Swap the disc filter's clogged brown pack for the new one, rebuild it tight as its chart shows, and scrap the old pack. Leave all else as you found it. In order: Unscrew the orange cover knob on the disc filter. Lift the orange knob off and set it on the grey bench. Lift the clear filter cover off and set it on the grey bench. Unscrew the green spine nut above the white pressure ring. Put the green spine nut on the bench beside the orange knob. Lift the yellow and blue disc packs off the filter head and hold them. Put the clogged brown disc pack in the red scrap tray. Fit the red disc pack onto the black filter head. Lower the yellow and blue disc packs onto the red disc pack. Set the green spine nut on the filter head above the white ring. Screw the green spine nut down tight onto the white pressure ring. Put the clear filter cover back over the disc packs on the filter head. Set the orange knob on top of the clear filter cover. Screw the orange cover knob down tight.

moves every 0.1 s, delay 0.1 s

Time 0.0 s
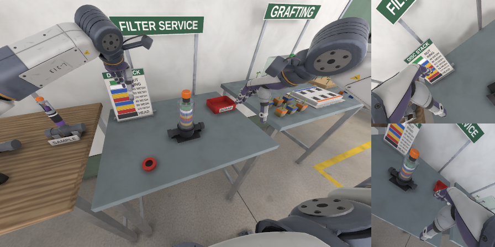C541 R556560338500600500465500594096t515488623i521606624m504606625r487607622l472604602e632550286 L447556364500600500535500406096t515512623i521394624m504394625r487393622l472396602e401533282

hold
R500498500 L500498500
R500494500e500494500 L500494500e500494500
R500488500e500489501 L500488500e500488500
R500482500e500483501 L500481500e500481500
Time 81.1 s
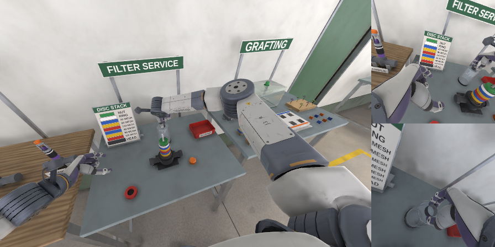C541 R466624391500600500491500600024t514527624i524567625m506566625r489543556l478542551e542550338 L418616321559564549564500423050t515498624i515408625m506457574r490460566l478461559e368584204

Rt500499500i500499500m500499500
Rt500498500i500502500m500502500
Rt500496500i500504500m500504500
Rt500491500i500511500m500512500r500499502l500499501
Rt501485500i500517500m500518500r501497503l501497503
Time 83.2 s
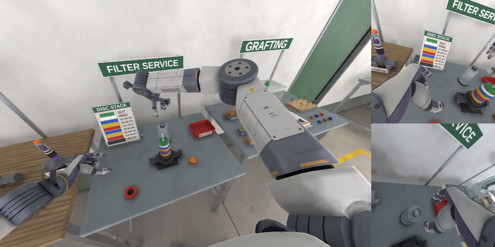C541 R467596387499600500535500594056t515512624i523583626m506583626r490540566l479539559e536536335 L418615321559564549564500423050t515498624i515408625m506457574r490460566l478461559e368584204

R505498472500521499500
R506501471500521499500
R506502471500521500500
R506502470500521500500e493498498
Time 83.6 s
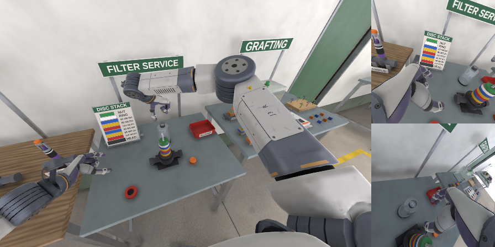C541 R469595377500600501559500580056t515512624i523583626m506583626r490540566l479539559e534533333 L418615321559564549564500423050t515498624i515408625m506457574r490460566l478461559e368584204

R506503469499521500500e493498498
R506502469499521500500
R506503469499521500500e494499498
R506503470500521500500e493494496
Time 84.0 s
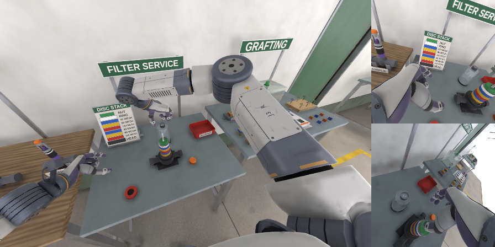C541 R472596365499600500579500561056t515512624i523583626m506583626r490540566l479539559e531533333 L418615321559564549564500423050t515498624i515408625m506457574r490460566l478461559e368584204

R505506473500521499500e490491494
R504511479499521499500e488494494
R503518487499521500500e487503497
R501526494499521500500e488512499
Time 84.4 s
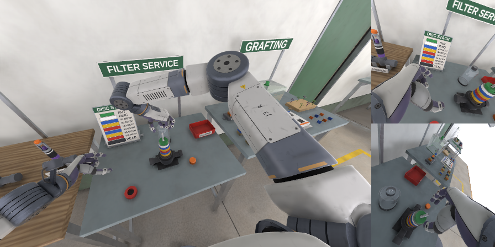C541 R474600355500600500594500534056t515512624i523583626m506583626r490540566l479539559e527531331 L418615321559564549564500423050t515498624i515408625m506457574r490460566l478461559e368584204

R501530499500521500500e488521502
R500532501500521500500
R500529501500518500500
R500523500500514500500
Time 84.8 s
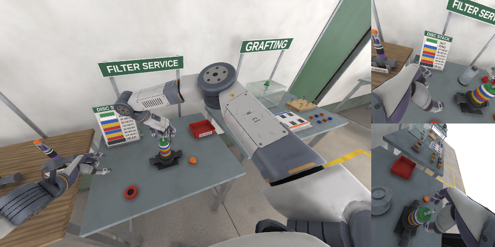C541 R474610355500600500599500510056t515512624i523583626m506583626r490540566l479539559e523537331 L418615321559564549564500423050t515498624i515408625m506457574r490460566l478461559e368584204

R500518499500508500500
R500515500500504500500
R500511500
hold
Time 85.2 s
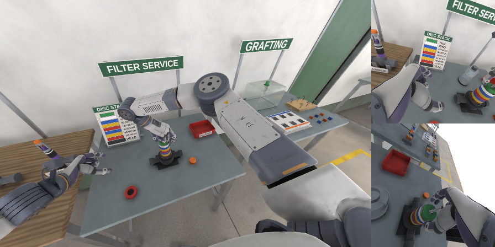C541 R474617355500600500600500500056t515512624i523583626m506583626r490540566l479539559e521544332 L418615321559564549564500423050t515498624i515408625m506457574r490460566l478461559e368584204

R500502500
hold
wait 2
Rt500511500i500489500m500488500
hold
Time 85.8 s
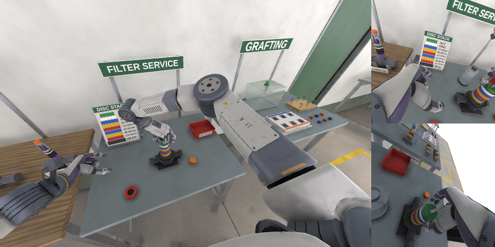C541 R474618354500600500600500500056t515512624i523582626m506583626r490540566l479539559e521545332 L418615321559564549564500423050t515498624i515408625m506457574r490460566l478461559e368584204

Rt500511500i500488500m500487500
Rt500498500m500494500
Rt500505499i500497499m500497499
Rt501520495i499491497m499492496r500500498l500501498
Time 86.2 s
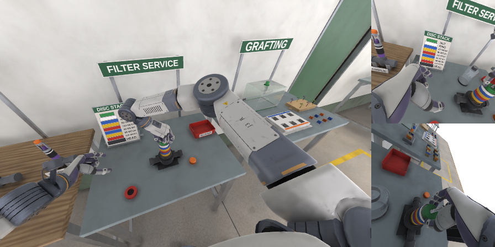C541 R474618355500600500600500500038t515518625i524572626m506571626r490540566l479539559e521545332 L418615321559564549564500423050t515498624i515408625m506457574r490460566l478461559e368584204

Rt503534490i498486496m499486494r500500497l501500497
Rt503535489i498484496m499485494
R500499500500498500500t503535488i498482495m500483494r500500497l501500497
R500499500500496500500r500500497
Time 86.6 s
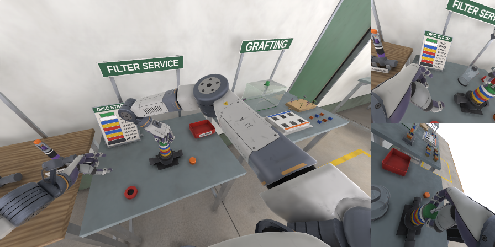C541 R474618355500600500600500501035t515521624i523571625m506570625r490540563l479539556e521545332 L418615321559564549564500423050t515498624i515408625m506457574r490460566l478461559e368584204

R500499500500490500500t503532489l500500498
R500500500500482500500t502530491i498484496m499485495r500500497l500500498
R500499500500470500500t501527492i499485496m499486495l500501498e510485501
R500499500500456500500t501523494i499487497m500488496r500501497l500501498
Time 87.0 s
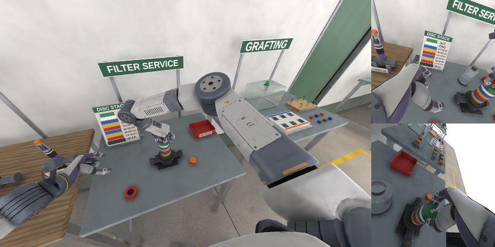C541 R474618355500600500599500517034t516521624i523571625m506570625r490540560l479539554e522544332 L418615321559564549564500423050t515498624i515408625m506457574r490460566l478461559e368584204

R500499500500445500500t500516496i499491498m501492497l500501498e524476503
R501499499500441500500t499515497m501492498r500501498e534485507
R500499500500440500500t499514497i498492499r500501498l500501499
R500499500499441500500t499518496i499490498m500491497
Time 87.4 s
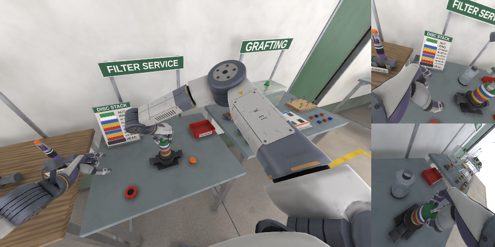C541 R474618355500600500564500576035t516520624i524571625m506571625r490541557l478540552e531536333 L418615321559564549564500423050t515498624i515408625m506457574r490460566l478461559e368584204

R500499499500441500500t500522494i498488497m499489496r499501499l500501499
R501499499500441500500t501526493i498487497m499488496r499502499e551492503
R501499499500441500500
R501499499499441500500t500526493i498486497m500487496e551496498
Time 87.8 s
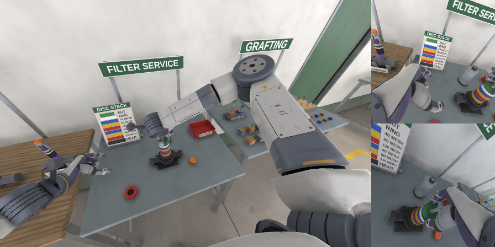C541 R473618355501600500493500600035t516521624i524571625m505570625r490543556l478542551e548534335 L418616321559564549564500423050t515498624i515408625m506457574r490460566l478461559e368584204

R501499499499443501500m501487495
R501499499499446501500t499524493e535496495
R501499499499451500500t499523493
R501499499499459500500t499521494i498486496e510488495
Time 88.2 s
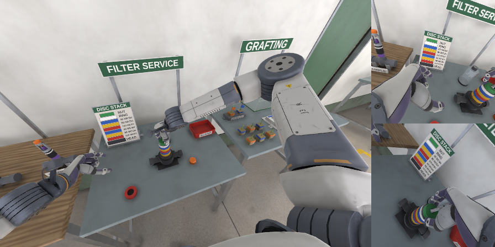C541 R473618354501600500428501569035t516522624i524572626m506571626r490543556l478542551e564532334 L418615321559564549564500423050t515498624i515408625m506457574r490460566l478461559e368584204

R501499500499467501500t499520495m500487496
R501499500500472501500i498487497e508506500
R501499500500473500500
R502499501499472500500
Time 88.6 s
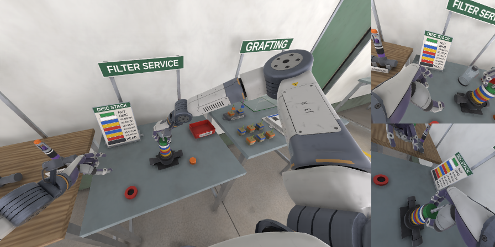C541 R473618354500600501405500531035t515522624i524571625m506571626r490543556l478542551e568530334 L418615321559564549564500423050t515498624i515408625m506457574r490460566l478461559e368584204

R501499501499468500500
R502499501499466500500
R501499500499462500500
R501499501498455499500t501520495m500488496e483533506
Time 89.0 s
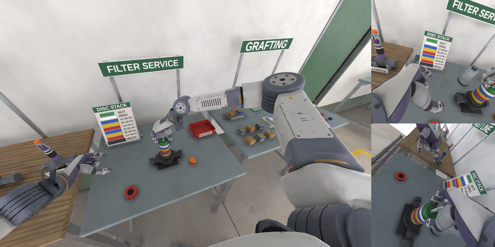C541 R473618354500600501401500490035t515522624i524572626m506571626r490543556l478542551e572544336 L418615321559564549564500423050t515498624i515408625m506457574r490460566l478461559e368584204

R501499501498448499500t501519495
R501499501499443500500e455520507
R501498500499441500500
R501498500499440499500t500520495
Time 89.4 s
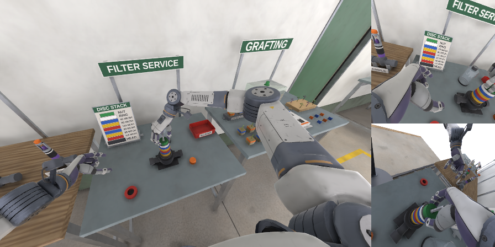C541 R473618354499600501436501423035t516522624i524572626m507571626r490543556l478542551e557556339 L418615321559564549564500423050t515498624i515408625m506457574r490460566l478461559e368584204

R501498500499440499500e437503497
R501498500499440499500
R501498500500440499500
R500498500500440499500t500519495e448495487
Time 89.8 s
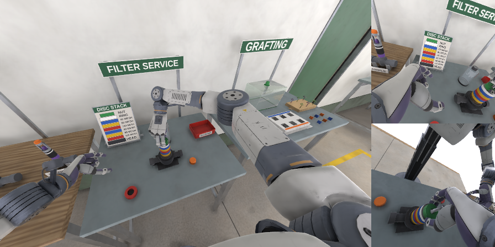C541 R474618354499600500499500400035t515521624i524571626m507571626r490543556l478542551e540558338 L418615321559564549564500423050t515498624i515408625m506457574r490460566l478461559e368584204

R500498500500440500500t501521495
R500498500500440500500
R500498500500446500500e483489493
R500497500500465499500
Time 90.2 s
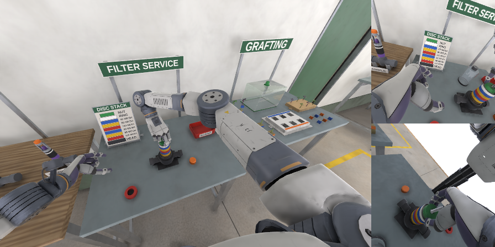C541 R474618354499600500569500428035t515521624i524571626m507571626r490543556l478542551e524556333 L418615321559564549564500423050t515498624i515408625m506457574r490460566l478461559e368584204

hold
R500498500
hold
Rt500519496i499490498m500490497
R500498500500502500500t500508498i499495499m500495498
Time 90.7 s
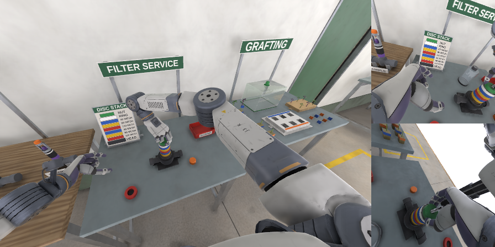C541 R474618354500600500583500444035t515521624i524571626m507571626r490543556l478542551e521555332 L418616321559564549564500423050t515498624i515408625m506457574r490460566l478461559e368584204

R500498500500504500500t500499500i500501500m500501500
R500498500500510500500t500497500i500503500m500503500
R500498500500518501500t500496500i500504500m500504500
R500500500500533501500t500493500i500507500m500507500r500499502l500499501
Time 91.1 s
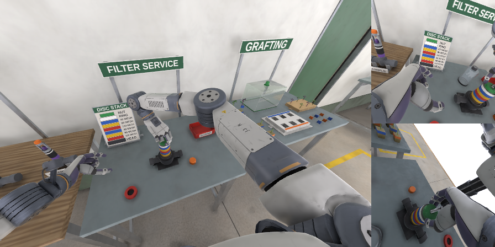C541 R474618355500600500578500437040t515519625i524573626m507573626r490543556l478542551e521555332 L418616321559564549564500423050t515498624i515408625m506457574r490460566l478461559e368584204

R500501500500547500500t500496500r500498506l501498505e519507506
R501501500500556500500i500503500r500499504l500499504
R501501500500560500500m500501500r501497504l501499506e543503512
R500500499500560500500t500501500r501498504
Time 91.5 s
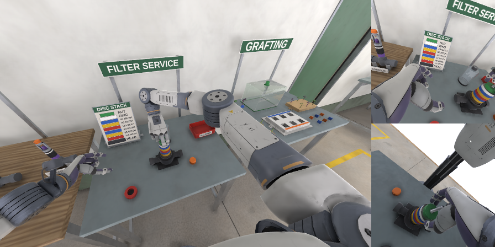C541 R474617355500600501528501404050t515514624i524579626m507580626r490541560l478540555e527557335 L418615321559564549564500423050t515498624i515408625m506457574r490460566l478461559e368584204

R500500499500560500500l501499504e559500509
R500500500500559501500r500500502l500500502
R500500500500559501500r500500502e564494502
R500500500500559501500l500500501
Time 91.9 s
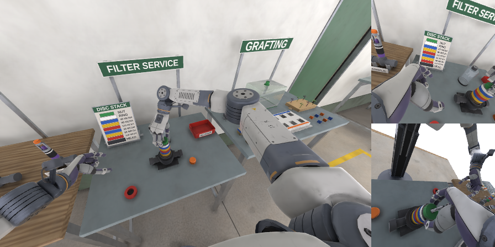C541 R474617355501600501452501412050t515515624i524579626m507580626r491539564l479539559e548557339 L418615321559564549564500423050t515498624i515408625m506457574r490460566l478461559e368584204

R500500499500561501500e555481495
R500500499500558501500r499501501
R500499499501553502500
R499500498501547501500e517459492
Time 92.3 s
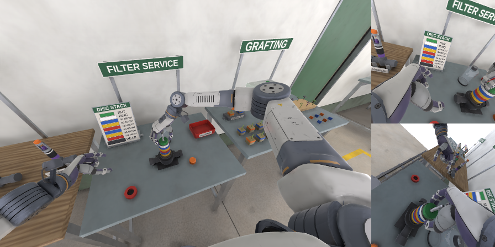C541 R473617355501600500405501470049t515515624i524579626m507580626r490540565l478539560e567552338 L418615321559564549564500423050t515498624i515408625m506457574r490460566l478461559e368584204

R499500498500539501500e501454493
R500500499500531501500
R500501500500527500500
R501501500500526500500e483465493
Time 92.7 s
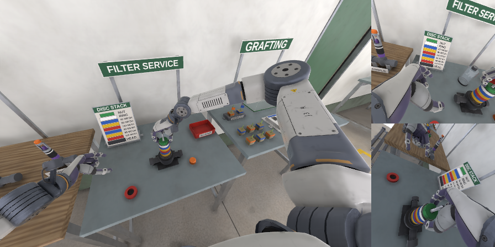C541 R474618355500600500402500518049t515515624i524579626m507580626r490540566l478539560e570536335 L418615321559564549564500423050t515498624i515408625m506457574r490460566l478461559e368584204

R500500499499528500500e490482496
R500500499499530500500e501507502
R499500500500531500500e507523506
R500500502501533500500e506533508
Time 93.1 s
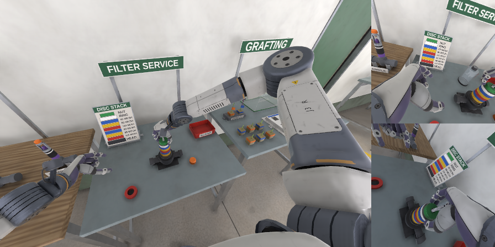C541 R474618354501600499414501552049t515515624i524579626m507580626r490540566l478539560e567529334 L418615321559564549564500423050t515498624i515408625m506457574r490460566l478461559e368584204

R500500502501542500500e494532509
R500500501500552500500
R498499500500558500500e461509507
R498500500500560500500e449503504
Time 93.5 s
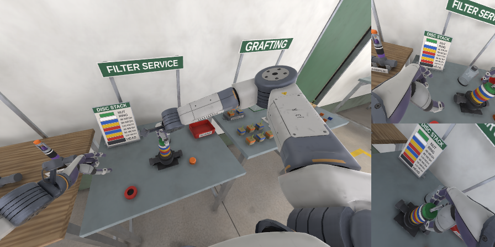C541 R474618354500600499456501590049t515515624i524579626m507580626r490540566l478539560e565540336 L418615321559564549564500423050t515498624i515408625m506457574r490460566l478461559e368584204

R499500500501560500500
R500501499500560499500e444502498
R500501499500561499500
R500500500500560499500e450508494
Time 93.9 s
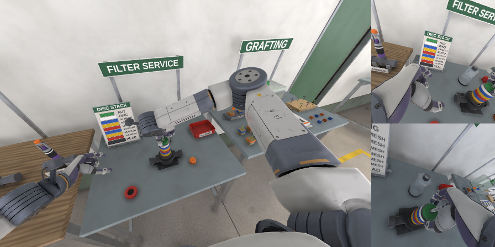C541 R474618355499600500532500595049t515515624i524579626m507580626r490540566l478539560e547542337 L418615321559564549564500423050t515498624i515408625m506457574r490460566l478461559e368584204

R500501499499560499500
R500500500499560500500e463517494
R500502499499560500500e465506491
R500501500500558500500e469500490
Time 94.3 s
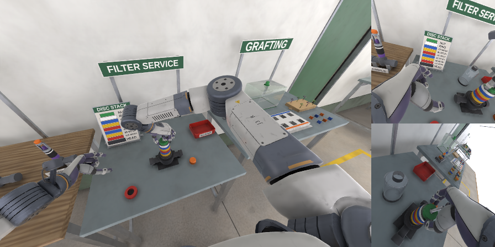C541 R474618355499600500590501544049t515515624i524579626m507580626r490540566l478539560e531547335 L418615321559564549564500423050t515498624i515408625m506457574r490460566l478461559e368584204

R499499500500541499500
R499499500500519499500
R500500500500504500500
hold
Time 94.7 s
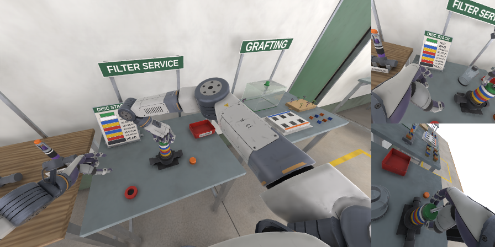C541 R474618355500600500600500499049t515515624i524579626m507580626r490540566l478539560e522547332 L418615321559564549564500423050t515498624i515408625m506457574r490460566l478461559e368584204

hold
R500500500500497500500t500511500i500494500m500488500
R500500500500493500500
R500500500500485500500t500505500i500494500m500493500
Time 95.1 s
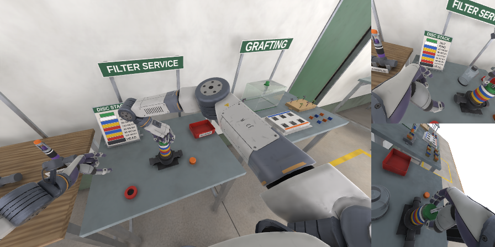C541 R473618355500600500600500502041t515519625i524576626m507574626r490540566l478539560e522547333 L418615321559564549564500423050t515498624i515408625m506457574r490460566l478461559e368584204

R501500500500476500500t500498500i500493500m500499499e507488501
R501500500500462500500t500513497i499493499m499491497r500500499l501500499
R500499500500450500500t501526493i498489497m499485495r500500497l501500497
R499499500500443500500t502531491i498488497m499485495e528477504
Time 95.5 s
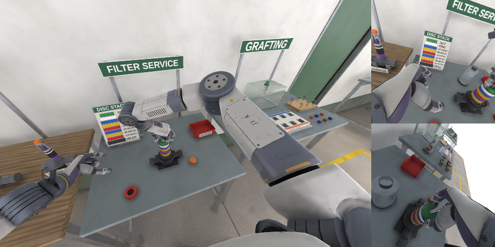C541 R474618355500600500593500538036t516520625i524571626m506571626r490540565l479539559e525543333 L418615321559564549564500423050t515498624i515408625m506457574r490460566l478461559e368584204

R500499500500441500500t501525493i499490497m500488496r500500497
R500499500500440500500t500526492i499488497m500487495r500500497l501500497
R500499500500440500500t500528492m500486495e544484504
R500499500500441500500i499487497r500500497
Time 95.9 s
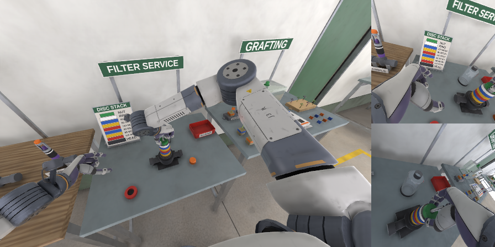C541 R474618355500600500540500592035t516521624i523572625m506571626r490540561l479539556e537536335 L418615321559564549564500423050t515498624i515408625m506457574r490460566l478461559e368584204

R501499499499441501500t500527492i499488497r500501497l500500498e552491501
R501498499499441501500t500525492m500487495l500500498
R501498499500441500500t500524493i499489497r500501498l500500498e548497497
R501498499500446500500t499523494m500487496r500501498l500501498
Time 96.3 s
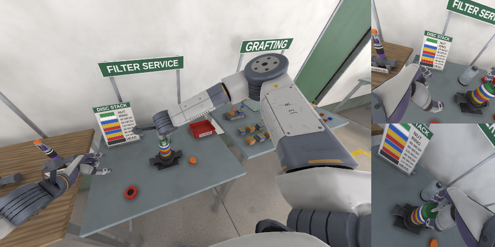C541 R474618354500600499464501593035t516522624i524572625m507572626r490540558l479539553e555533335 L418616321559564549564500423050t515498624i515408625m506457574r490460566l478461559e368584204

R501499499500450500500t499522494e524488493
R501499499499457501500t499522494m499485495r500501499
R501498499499464501500r500501499l500501499e503484494
R501498500499471501500t501523494i499487497
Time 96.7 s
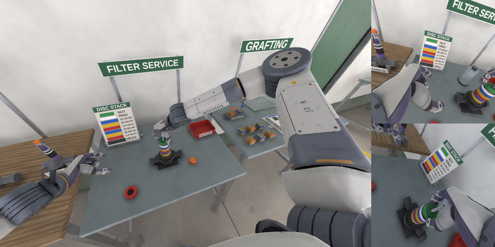C541 R474618354501600500415500553035t515523624i524573625m507573626r490541557l478540552e566529333 L418615321559564549564500423050t515498624i515408625m506457574r490460566l478461559e368584204

R501498500499474500500e510514503
R501498500499473500500r499501499l500501500
R501498500499471500500
R501498500499468500500
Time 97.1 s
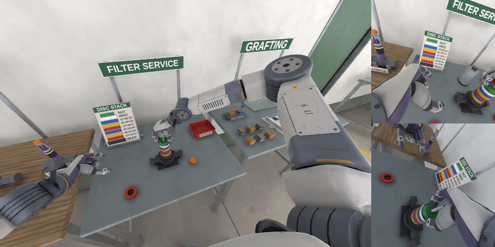C541 R474618354501600501402500519035t514522624i524572625m506572626r490542556l478542551e569533334 L418615321559564549564500423050t515498624i515408625m506457574r490460566l478461559e368584204

R501498500499466500500
R501498500499460500500
R501498500499452500500e478533507
R501498500498445499500t501522494i498488497
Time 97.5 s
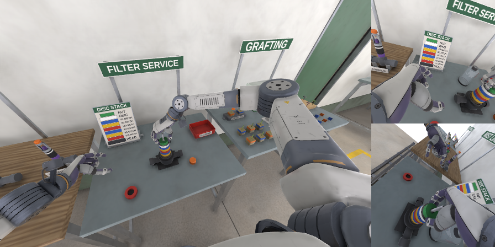C541 R474618355500600502404501472035t515522624i524572625m506572626r490543556l478542551e571549337 L418615321559564549564500423050t515498624i515408625m506457574r490460566l478461559e368584204

R501498500498441499500e451517506
R501498500499440499500
R501497500499440500500
R501497500499440499500e436504496
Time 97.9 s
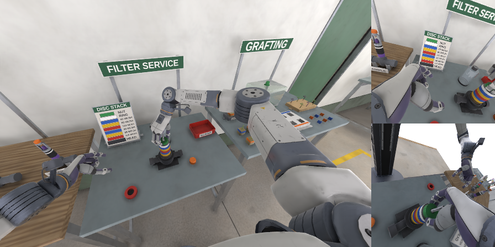C541 R474618355500600502450501414035t515522624i524572625m506572626r490543556l478542551e555556339 L418615321559564549564500423050t515498624i515408625m506457574r490460566l478461559e368584204

R501497500499441499500t501519495i499490498m500487496
R501497500500440499500t502522494i499489498m500486496e443493489
R501497500500441499500t502523493i499488497m500485495
R501497500500440499500
